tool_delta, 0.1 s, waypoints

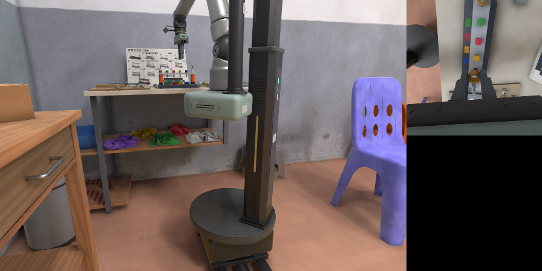R -132 -109 1440, 0 100 0, -40 0 92, 19. Base. Camera 876, 0 26 97, 100 1 0

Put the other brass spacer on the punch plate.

R442494508500500500481 B500500500
